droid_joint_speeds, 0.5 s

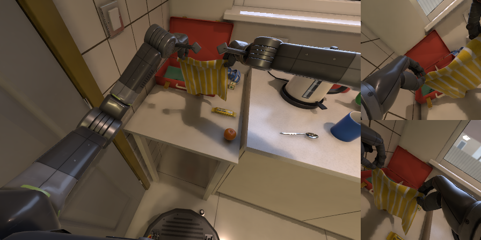R joints 104 39 -104 95 39 -49 85, 648 -136 1092, 42 17 -89, 91 -3 42, 0, tips 16 43 121, 23 56 124, 6 54 124, -10 43 56, -22 42 51. L joints 64 8 -36 77 18 -66 23, 693 40 1092, 42 -11 -90, -87 22 -44, 0, tips 17 -43 122, 23 -56 125, 6 -56 124, -10 -43 56, -22 -42 51. Torso joints 320. Base. Head 4 49. Camera 82 5 1407, 63 5 -77, 8 -100 0

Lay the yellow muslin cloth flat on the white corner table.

[-0.07, -0.22, 0.02, -0.19, 0.07, -0.01, -0.03, 1.00, 0.000, 0.000, 0.000, 0.000, 0.000, 0.000, 0.000, 0.000, 0.000, 0.000, 0.000, 0.000, 0.000, 0.000, 0.000, 0.01, 0.09, 0.05, -0.12, 0.17, 0.03, -0.15, 1.00, 0.000, 0.000, 0.000, 0.000, 0.000, 0.000, 0.000, 0.000, 0.000, 0.000, 0.000, 0.000, 0.000, 0.000, 0.000, 0.002, 0.000, 0.000, 0.000, 0.00, 0.00]
